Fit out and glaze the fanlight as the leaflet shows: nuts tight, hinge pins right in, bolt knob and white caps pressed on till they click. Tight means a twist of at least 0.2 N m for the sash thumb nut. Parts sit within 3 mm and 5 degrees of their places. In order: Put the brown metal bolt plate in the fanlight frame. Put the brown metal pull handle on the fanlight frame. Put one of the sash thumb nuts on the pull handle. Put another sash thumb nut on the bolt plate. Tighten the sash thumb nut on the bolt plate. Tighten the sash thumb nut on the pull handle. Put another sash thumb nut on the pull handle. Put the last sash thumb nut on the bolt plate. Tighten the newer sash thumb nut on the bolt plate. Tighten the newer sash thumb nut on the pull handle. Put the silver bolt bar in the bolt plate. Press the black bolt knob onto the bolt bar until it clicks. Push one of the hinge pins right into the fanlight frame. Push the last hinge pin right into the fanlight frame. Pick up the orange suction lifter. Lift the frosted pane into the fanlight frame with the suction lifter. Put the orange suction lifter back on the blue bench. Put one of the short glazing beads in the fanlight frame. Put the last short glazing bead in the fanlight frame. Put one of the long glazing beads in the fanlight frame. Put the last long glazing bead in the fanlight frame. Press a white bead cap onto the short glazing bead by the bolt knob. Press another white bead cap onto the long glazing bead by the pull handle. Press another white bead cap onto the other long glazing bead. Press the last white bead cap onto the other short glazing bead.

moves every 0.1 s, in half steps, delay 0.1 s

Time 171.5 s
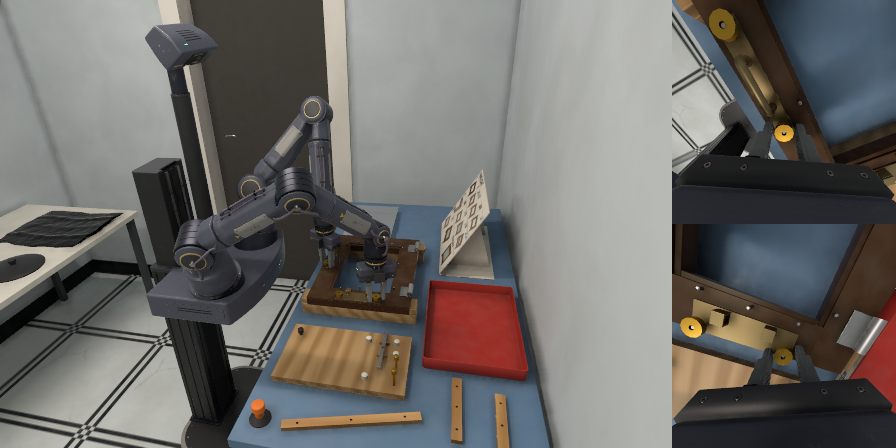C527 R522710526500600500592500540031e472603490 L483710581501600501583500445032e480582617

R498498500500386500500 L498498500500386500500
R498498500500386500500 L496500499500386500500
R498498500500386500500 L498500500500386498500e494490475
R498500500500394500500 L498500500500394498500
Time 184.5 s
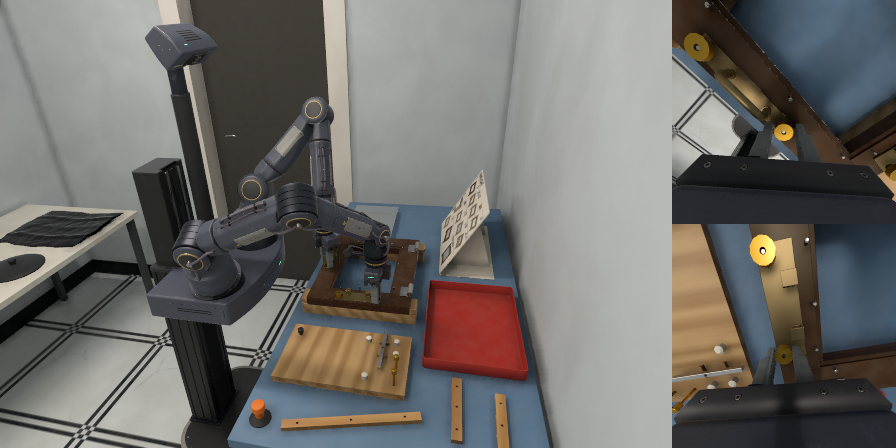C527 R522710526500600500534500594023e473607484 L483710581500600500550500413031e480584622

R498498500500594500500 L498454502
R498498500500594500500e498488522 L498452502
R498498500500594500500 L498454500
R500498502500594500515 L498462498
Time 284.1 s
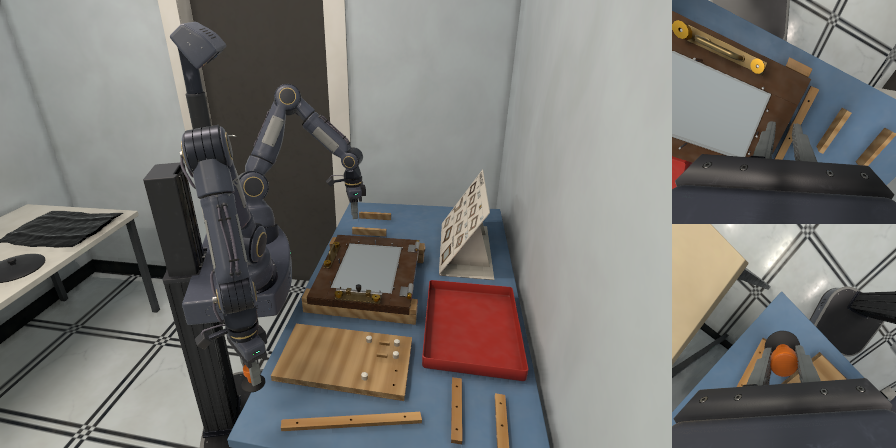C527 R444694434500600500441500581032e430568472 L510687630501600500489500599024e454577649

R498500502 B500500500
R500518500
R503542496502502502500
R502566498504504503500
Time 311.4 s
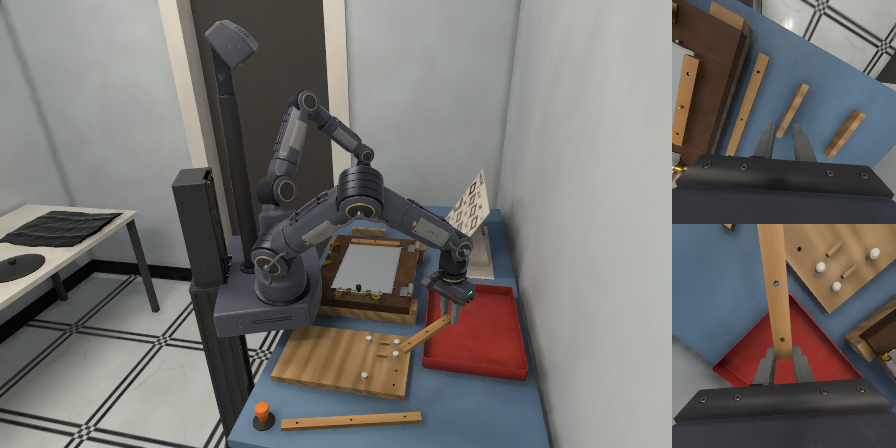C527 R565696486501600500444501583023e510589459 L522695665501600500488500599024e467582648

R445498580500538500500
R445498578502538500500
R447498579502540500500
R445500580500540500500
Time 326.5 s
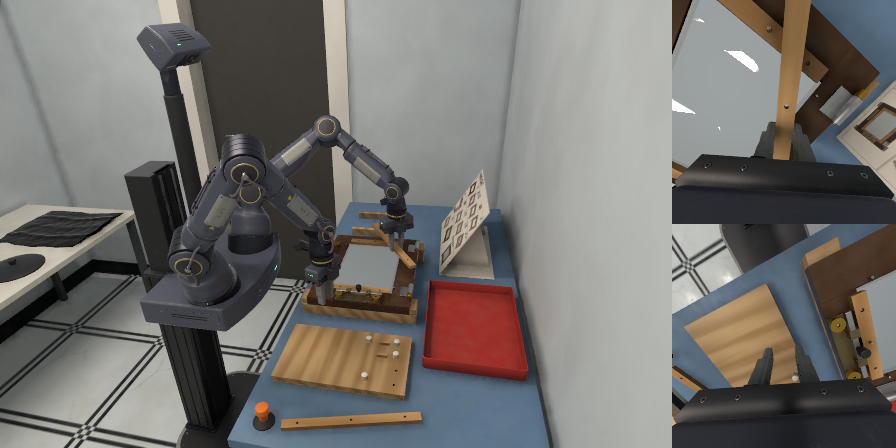C527 R484697510501600499556500583031e446577479 L545703587501600500597499525023e490601620

L495498441500538500500e517518482
L496500447500536500500e515518484
L497500455500536500500
L496500459500536500500
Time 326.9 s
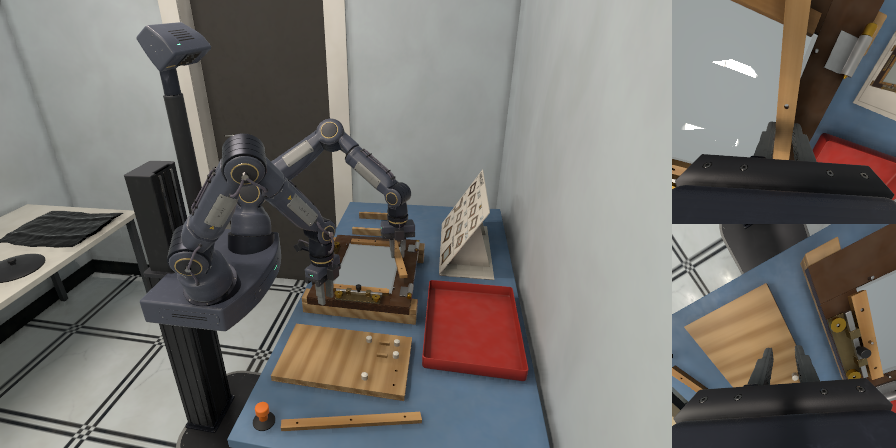C527 R484697510501600499556500583031e447577479 L545703575500600500600500497023e493604616

L496498461500534500500
L496504461500522500500
L498508463
L498506477
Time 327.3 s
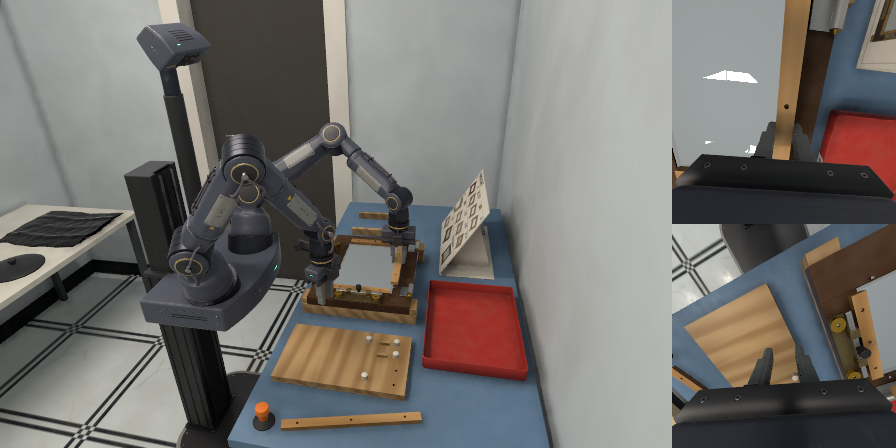C527 R484697510501600499556500583031e446577479 L545704566500600500597500477023e495606612

hold
L498498500
hold
hold
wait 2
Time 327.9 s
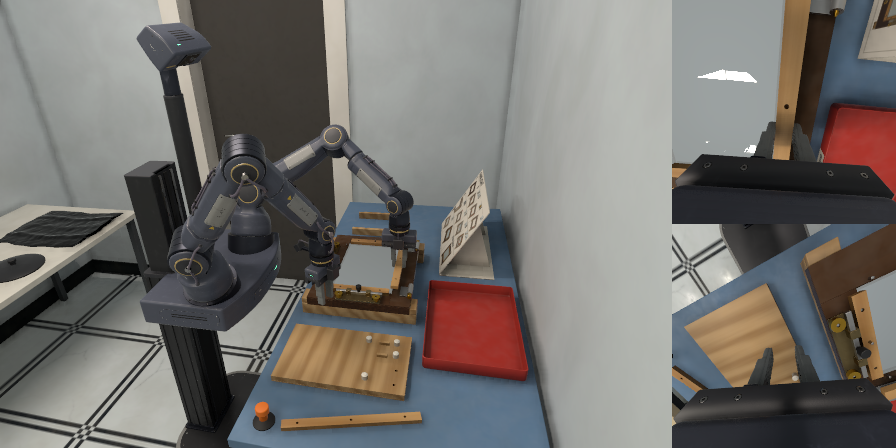C527 R484697510501600499556500583031e446577479 L545705565500600500597500478023e495607611

hold
hold
hold
L498498502
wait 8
L492500497
L487500494
hold
hold
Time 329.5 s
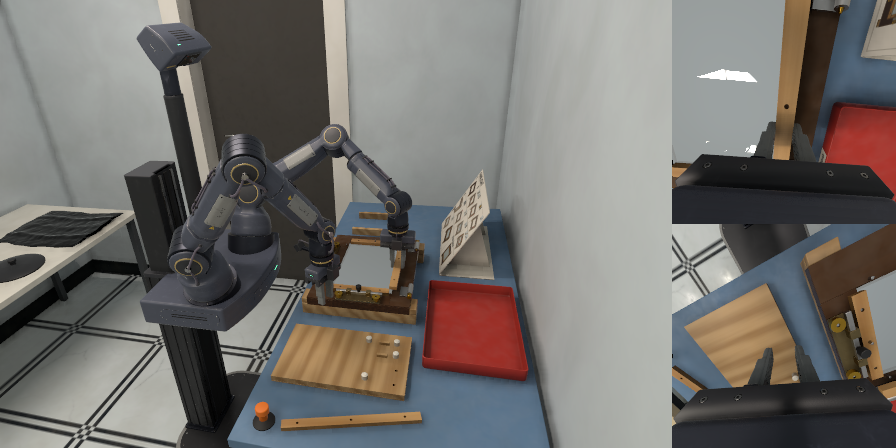C527 R484697510501600499556500583031e447577479 L543705564500600500597500477023e495606611

L498498500498500500500
hold
hold
hold
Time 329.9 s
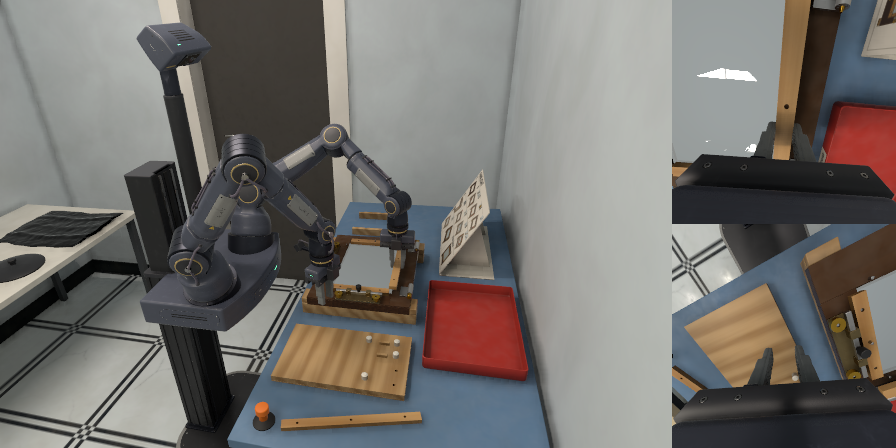C527 R484697510501600499556500583031e447577479 L543705564500600499597499477023e495606612

hold
L498502502
L498506502502500500500
L498508500
L498508500
L498508500
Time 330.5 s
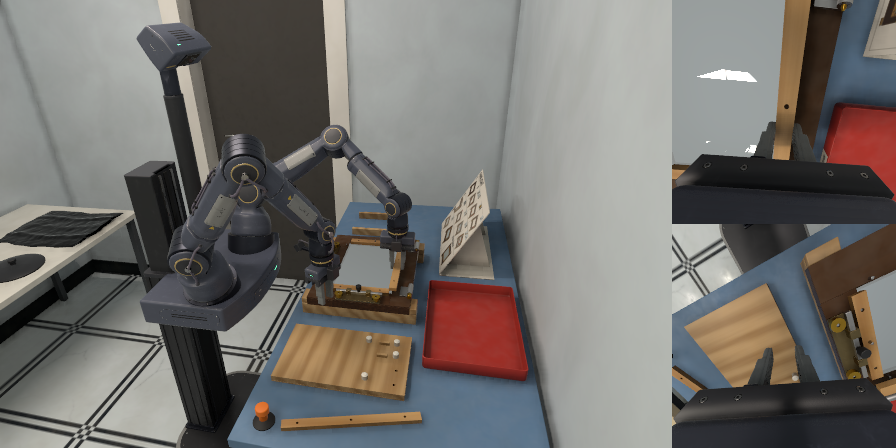C527 R484697510501600499556500583031e447577479 L543707564500600500597500477023e495607611

L498508500
L498508500
L498510500
L498510500
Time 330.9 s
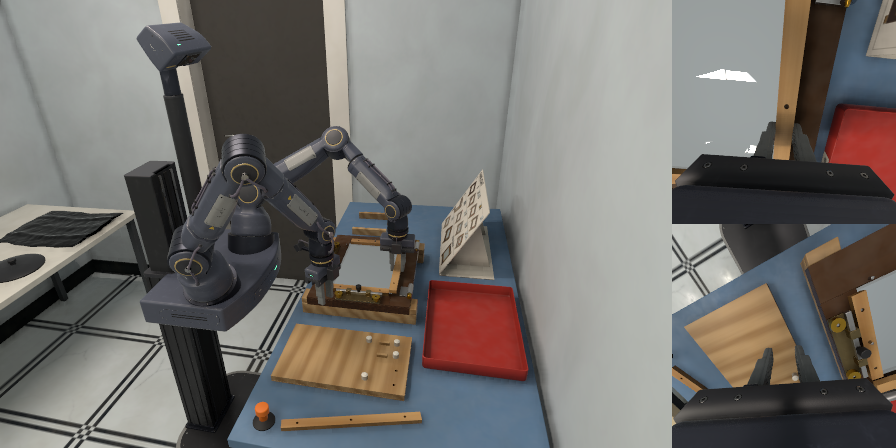C527 R484697510501600499556500583031e446577479 L543709564500600500597500477023e496608611

L498508500
L498508500
L498508500
L498508500
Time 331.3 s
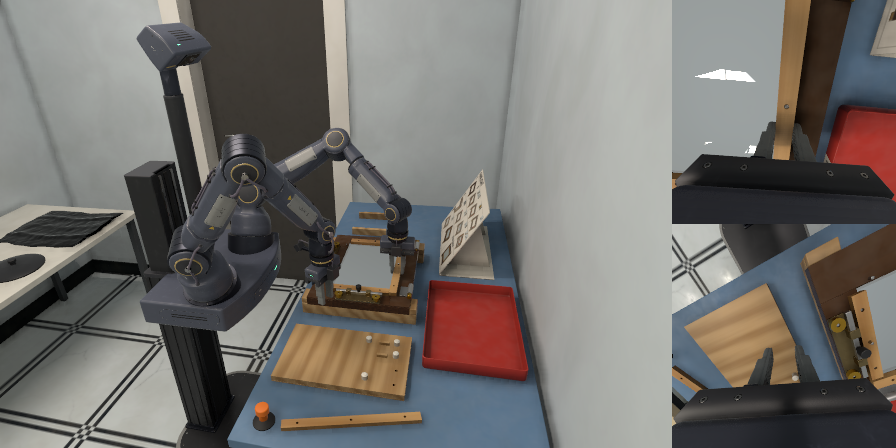C527 R484697510501600499556500583031e446577479 L543711564500600500597500478023e497609610

L498508500
L498510500
L498498500
hold
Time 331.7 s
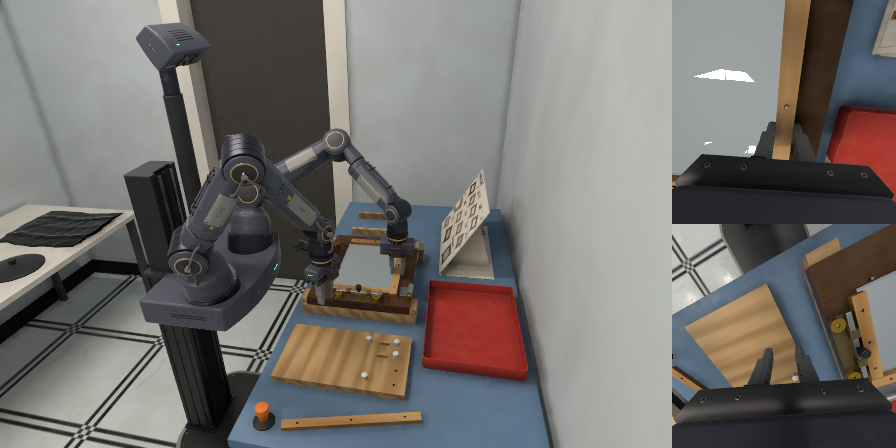C527 R484697510501600499556500583031e447577479 L543712564500600500597500477023e497610610

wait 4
L498498500500500500514
L498498500500500500508
hold
hold
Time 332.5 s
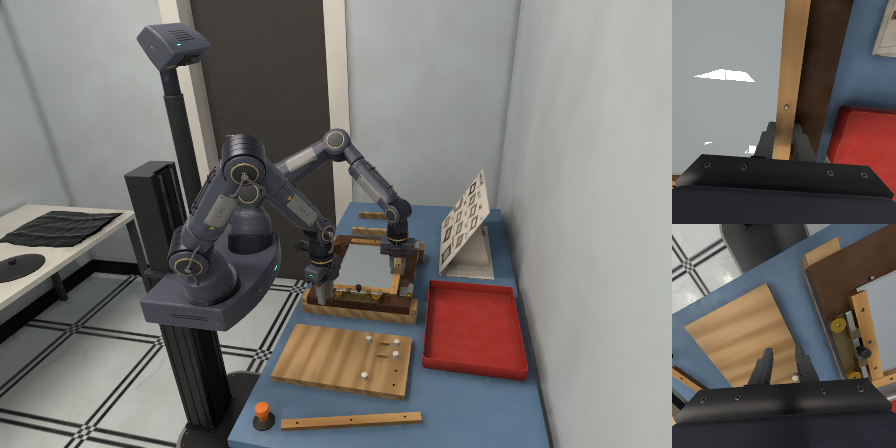C527 R484697510501600499556500583031e446577479 L543712564500600500597500478023e497610610

hold
hold
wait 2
R498506475500494500507 L496478499
R498514449500488500500 L495454503
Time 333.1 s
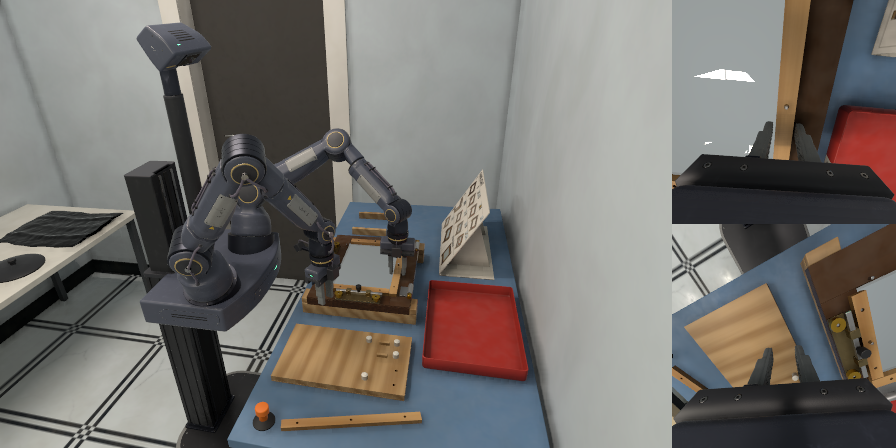C527 R484697509501600499554500584031e446577478 L543710564500600500597500478031e496609610

R497522418500484500500 L491438521500498498500
R496528402500480500500 L483438542500492500500
R495532394500478500500 L477454565500480500500
R496534388500476500500 L472472583500470500500
